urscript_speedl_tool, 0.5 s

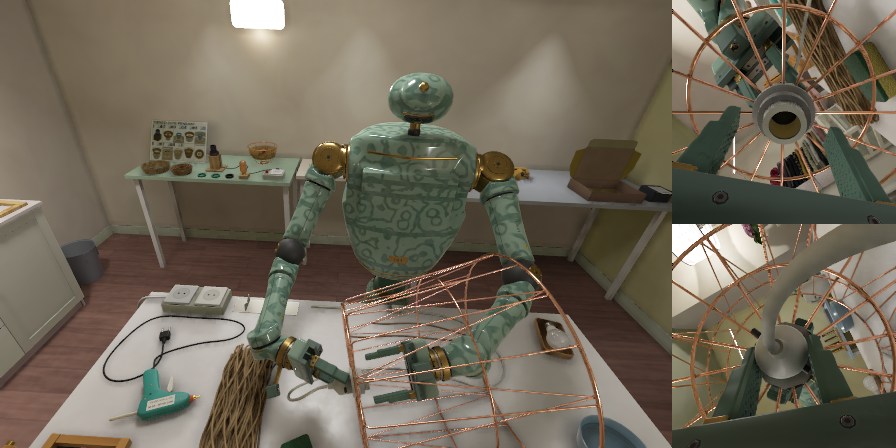R 37 630 414, 88 1 -48, 11 97 22, 38. L 105 621 418, -98 17 -14, 22 68 -70, 74. Base. Camera 794, 2 51 86, 100 -3 0

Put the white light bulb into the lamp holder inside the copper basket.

speedl(in_tool([0.000, 0.000, 0.000, 0.00, 0.00, 0.00]), a=5) # right
rq_move(255) # right
speedl(in_tool([0.002, -0.001, -0.051, 0.00, -0.01, -2.10]), a=5) # left
rq_move(84) # left
set_base([0.000, 0.000, 0.000])
